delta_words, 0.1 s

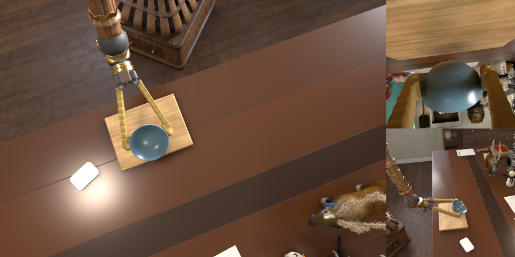R -152 883 184, 32 34 -88, 94 1 34, 116. Camera 964, -1 97 24, 100 1 0

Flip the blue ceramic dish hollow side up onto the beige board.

R down 3 away 2 tipaway 0 close 21
